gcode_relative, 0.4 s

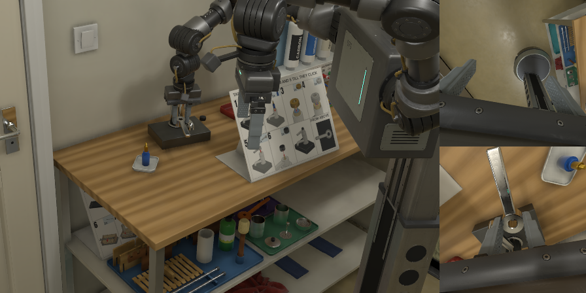R 532 -403 960, 2 -10 -99, 98 20 0, 31. L 481 411 1372, 0 0 -100, 0 -100 0, 110. Base. Camera 693 1381 1890, -14 -86 -50, -99 12 8

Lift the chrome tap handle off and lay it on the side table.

T1 G91 G1 X13.9 Y16.2 Z-75.2 A-1.8 B-0.2 C-3.5 S0.3
